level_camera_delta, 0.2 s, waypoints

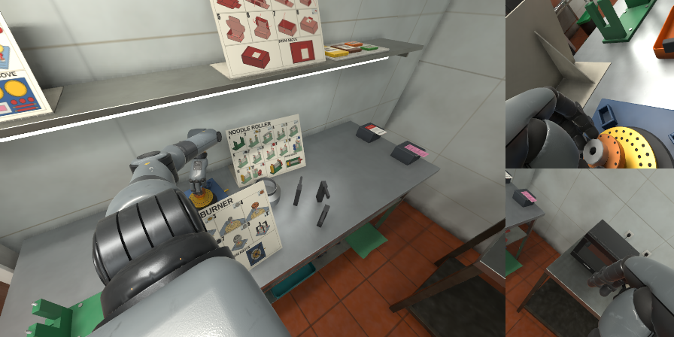R 567 181 -84, 0 100 0, 81 0 58, 96, tips 17 -13 122, 29 106 123, 6 107 125, -18 107 121. L -239 647 572, 0 100 0, -4 0 100, 31, tips 17 -24 123, 26 -72 125, 6 -70 125, -13 -41 58. Base. Head 54 43. Camera 768, 0 68 73, 100 0 0

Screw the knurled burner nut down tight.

R500500500t500500500 L498500500500471500504t500502500i500500499m500498500r500501507 B500500500
